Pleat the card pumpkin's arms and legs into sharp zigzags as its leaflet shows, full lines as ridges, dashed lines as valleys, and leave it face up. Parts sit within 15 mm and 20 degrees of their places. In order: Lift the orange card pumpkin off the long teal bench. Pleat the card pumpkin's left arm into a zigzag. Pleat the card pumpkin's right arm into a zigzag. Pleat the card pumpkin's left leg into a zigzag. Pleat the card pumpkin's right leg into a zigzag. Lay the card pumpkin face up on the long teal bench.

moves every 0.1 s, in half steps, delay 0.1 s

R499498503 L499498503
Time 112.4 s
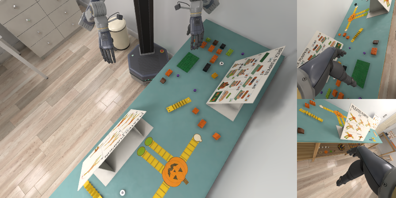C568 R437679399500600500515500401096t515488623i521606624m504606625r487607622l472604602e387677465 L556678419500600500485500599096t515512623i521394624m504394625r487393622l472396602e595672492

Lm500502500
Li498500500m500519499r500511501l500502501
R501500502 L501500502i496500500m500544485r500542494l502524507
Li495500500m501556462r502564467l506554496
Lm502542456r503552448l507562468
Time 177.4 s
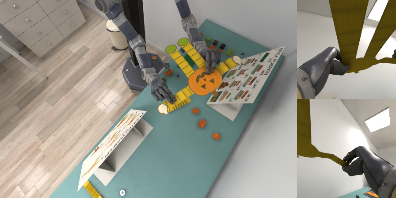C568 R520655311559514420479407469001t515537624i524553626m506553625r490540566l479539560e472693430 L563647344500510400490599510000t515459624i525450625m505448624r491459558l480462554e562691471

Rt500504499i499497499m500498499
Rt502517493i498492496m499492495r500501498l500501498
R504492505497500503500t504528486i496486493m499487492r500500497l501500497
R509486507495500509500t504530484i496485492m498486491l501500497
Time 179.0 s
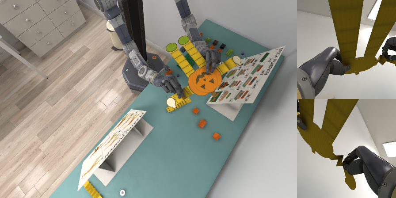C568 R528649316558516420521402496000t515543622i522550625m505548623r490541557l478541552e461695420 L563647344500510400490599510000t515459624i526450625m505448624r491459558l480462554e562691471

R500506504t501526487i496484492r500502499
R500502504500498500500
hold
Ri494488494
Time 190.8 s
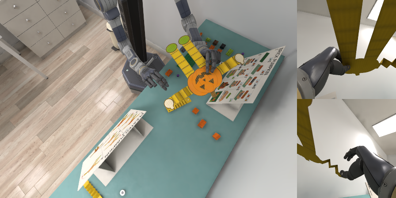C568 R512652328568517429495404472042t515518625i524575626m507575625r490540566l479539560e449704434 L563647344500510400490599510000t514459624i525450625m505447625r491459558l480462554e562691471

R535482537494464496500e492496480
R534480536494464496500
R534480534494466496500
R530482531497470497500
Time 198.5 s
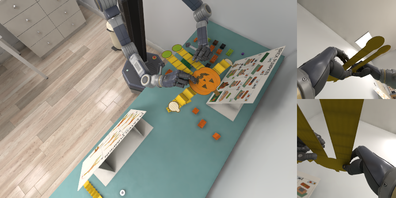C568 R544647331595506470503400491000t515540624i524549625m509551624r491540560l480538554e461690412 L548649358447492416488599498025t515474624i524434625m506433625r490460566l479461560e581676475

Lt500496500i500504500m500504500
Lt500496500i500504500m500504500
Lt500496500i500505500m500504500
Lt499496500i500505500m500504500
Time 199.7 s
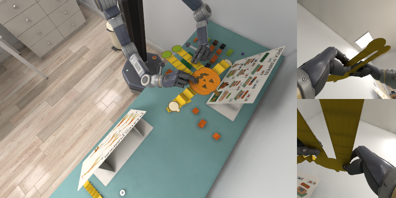C568 R544647331595506470503400491000t515540624i524549625m509551624r491540560l480538554e461690412 L548649358447492416488599498000t515462625i524449626m507448626r490460566l479461560e581676475

L502492499t504468483i495516492m498514491l501500497
Lt504470484m499514491r500500497
Lt505470484i496517492m498515491r500500497l501499497
hold
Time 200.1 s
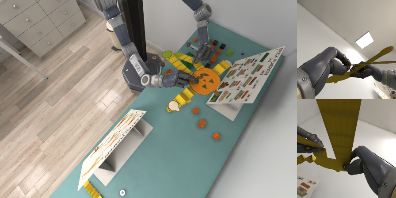C568 R544647331595506470503400491000t515540624i524549625m509551624r491540560l480538554e461690412 L549647358447492416488599498000t514458623i523450625m508449624r491460563l479461557e582675474

Lr500500497
Lr500500497l500500498
Lt504478489i497513494m500511494r500500498
Lt501492497i499504498m500504498r500500501l501500500
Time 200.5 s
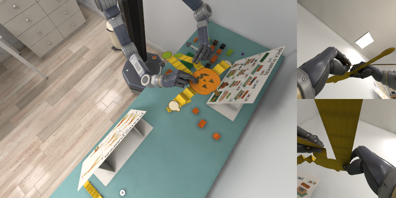C568 R544647331595506470503400491000t515540624i524549625m509551624r491540560l480538554e461690412 L549647358447492416488599498000t514458623i523450625m505449624r491460560l479460554e582675474

Lt500501500i500499500m500499500l500500501
Lt500501500i500497500m499498500
Lt500502500i500497500m500497500l500500501
Lt500503500i500496500m499496500
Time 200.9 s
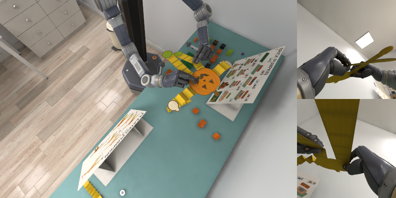C568 R544647331595506469503400491000t515540624i524549625m509551624r491540560l480538554e461690412 L549647358447492416488599498000t514460624i523448625m506448625r491460561l479460554e582675474

Lt501508500i501488501m500492500r500500502l500500502
Li501492500l500500503
hold
Lt500501501m501498501r499500502
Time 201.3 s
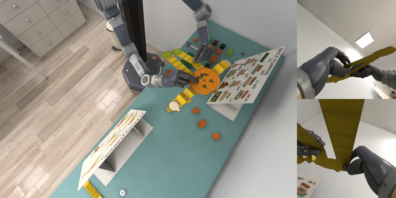C568 R544647331595506470503400491000t515540624i524549625m509551624r491540560l480538554e461690412 L549647358447492416488599498012t514467624i523439626m505441625r491460562l479460556e582675475

L495500504497500499500l500500502
L485504517491500493500r500500502
L473508529486498488500r500500502
L469508535483498485500l500501501
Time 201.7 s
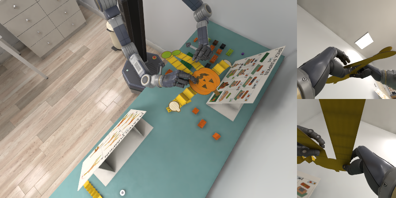C568 R544647331595506470503400491000t515540624i524549625m509551624r491540560l480538554e461690412 L547648359447491416490599495014t514468625i524439625m506439625r490460564l479460559e581676475

L470510536483498485500
L471510534483498485500
L474508530484498487500
L482504520490500491500
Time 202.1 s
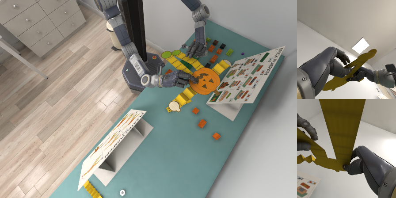C568 R544647331595506470503400491000t515540624i524549625m509551624r491540560l480538554e461690412 L541650366448486416501599483014t514468625i524439625m506439626r490460566l478461560e580680478

L491502510
L495500504497500499500
hold
hold
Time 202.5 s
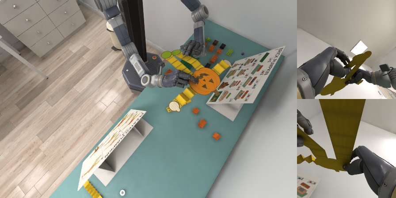C568 R544647331595506470503400491000t515540624i524549625m509551624r491540560l480538554e461690412 L539651369447484417505597478014t514468625i524439625m506439626r490460566l478461560e579681479

hold
L496502502497500503500t501493500i500505500m500505500
L494506502495498504500
L494504502497498503500t500493500i500505500m500506500
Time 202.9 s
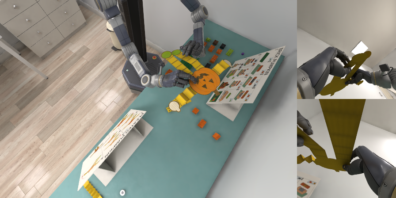C568 R544647331595506470503400491000t515540624i524549625m509551624r491540560l480538554e461690412 L539651369448482417504597476009t515465625i524441625m506441626r490460566l478461560e578681479

Lt500493500i500505500m500506500
Lt500495499i500505500m500506500
Li500505500
Lt501487495i499505498m499506497r500499499l501500499
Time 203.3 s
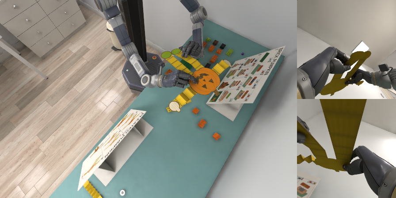C568 R544647331595506470503400491000t515540624i524549625m509551624r491540560l480538554e461690412 L538652369449480417503597476000t515459625i524446626m507446626r490460566l478461560e577683478

Lt503474488i497509495m499511493r500500497l501500497
Lt505465481i496513492m498515489
L500498500t504468482m499515490r500500497
L503494497503502503500t504469484i497514494m498516491r500500497l501500497
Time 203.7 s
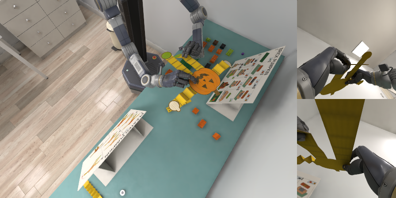C568 R544647331595506470503400491000t515540624i524548625m509552624r491540560l480538554e461690412 L538652369449481416503597476000t515456624i523447624m508448625r490460563l479461557e577683478

L508488492507502506500t504471484
L511486491511502511500i497516493r500500497
L513486490516502513500t503478490i498513495m501511494r500499497l500500498
L511486491520502516500t503480491i499512495m501509495l500500498e509492505
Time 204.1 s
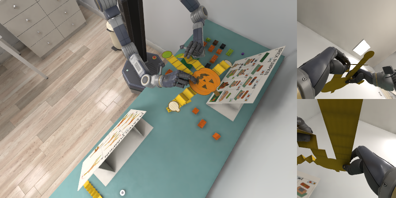C568 R544647331595506470503400491000t515540624i524549625m509551624r491540560l480538554e461690412 L540650367448483416497598482000t514455623i520446625m505450624r490460560l479461554e578682478

L510486492521504519500i501513494m500508495r500499498l500499498
L511486489524504520500t500479491i499512495
L511486489524504520500r499499499l500499499
L511486489523504519500r499499499l500499499
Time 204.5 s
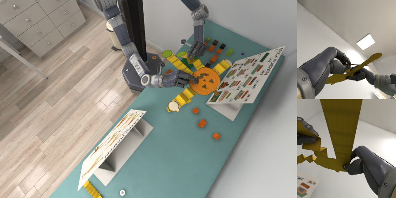C568 R544647331595506470503400491000t515540624i524549625m509551624r491540560l480538554e461690412 L543647364447490416482598499000t516455624i524447625m506449625r491459558l479460552e579681480

L511488489520502518500m499509495
L511488491517502515500r500499499l500499499
L510490492513502510500
L506492493509502505500
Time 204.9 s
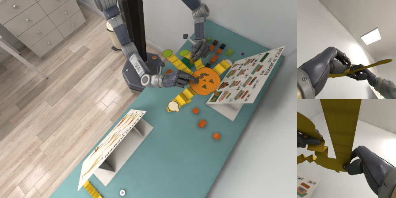C568 R544647331595506470503400491000t515540624i524549625m509551624r491540560l480538554e461690412 L546645362446495416470595514000t515455624i524447625m505449625r490458556l478459551e581680482

L501496497503500503500
L500498500
hold
hold
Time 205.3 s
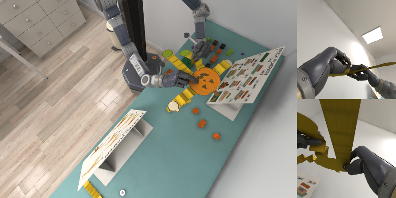C568 R544647331595506470503400491000t515540624i524549625m509551624r491540560l480538554e461690412 L547645361446496416468593516000t515455624i524447625m505449625r490458556l478459551e581680482

hold
L493504505496500495500t500490496i498506498m500505498
L490508508490498491500t501500500i500501500m500501500
L489512509487498490500t500502500i500499500m500499500
